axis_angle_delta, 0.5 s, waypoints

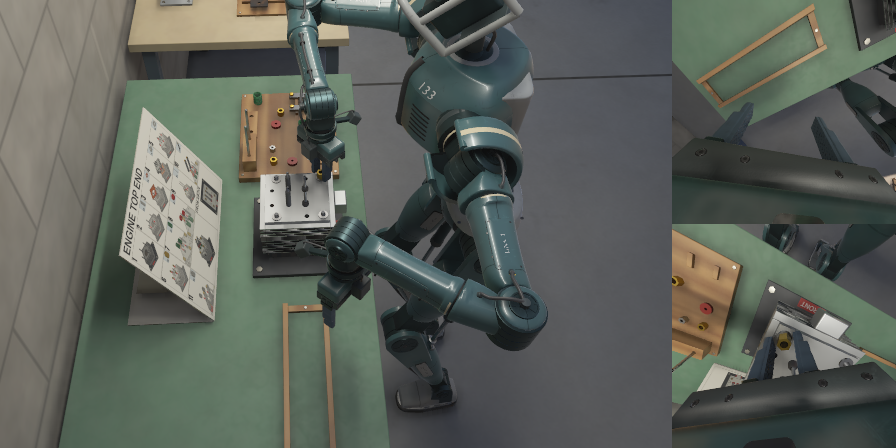R 328 -6 149, 0 0 -100, -63 78 0, 26. L 300 396 212, 0 -1 -100, -66 -75 0, 82. Base. Camera 367 1119 1382, -4 -62 -79, -100 6 1

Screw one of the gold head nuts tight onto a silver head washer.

right position: 0.0 -0.1 -0.1; rotation: 0.00 0.00 1.00 17.9; gripper: 1.0
left position: 0.0 0.0 -0.1; rotation: -0.35 0.94 -0.01 0.1
